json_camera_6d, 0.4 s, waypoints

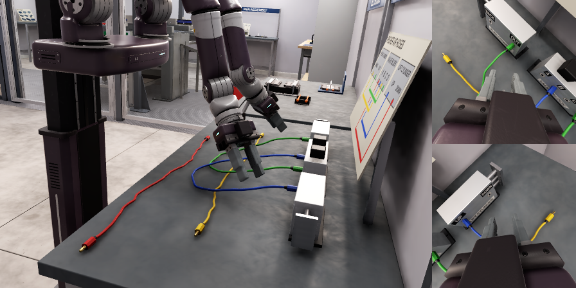R 80 67 842, 34 90 -27, -83 15 -53, 36. L 208 -63 1222, 58 65 50, 37 34 -87, 36. Base. Camera 449, 6 -94 -34
{"right": {"position": [0.080, 0.067, 0.842], "rotation": [0.441, -0.408, -0.800, -0.832, 0.150, -0.535], "gripper": 0.036}, "left": {"position": [0.208, -0.063, 1.222], "rotation": [0.730, -0.682, 0.044, 0.367, 0.337, -0.867], "gripper": 0.036}, "base": [0.000, 0.000, 0.000]}

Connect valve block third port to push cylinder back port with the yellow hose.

{"right": {"position": [0.024, 0.084, 0.807], "rotation": [0.130, -0.395, -0.909, -0.990, -0.008, -0.138], "gripper": 0.036}, "left": {"position": [0.195, -0.090, 1.317], "rotation": [0.539, -0.792, 0.286, 0.735, 0.277, -0.618], "gripper": 0.036}, "base": [0.000, 0.000, 0.000]}
